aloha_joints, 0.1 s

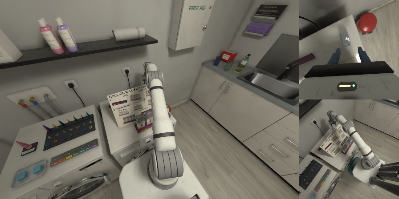R joints 21 65 46 0 62 -3, 776 -272 140, 12 -5 -99, -31 -95 1, 56. Torso joints 604. Base. Camera -4 113 787, 62 -32 -71, -46 -89 0
[0.363, 1.134, 0.802, -0.002, 1.079, -0.045, 0.51, 0.604, 0.000, 0.000, 0.000]

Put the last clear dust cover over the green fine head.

[0.353, 1.225, 0.719, 0.024, 1.048, -0.177, 0.51, 0.604, 0.000, 0.000, 0.000]
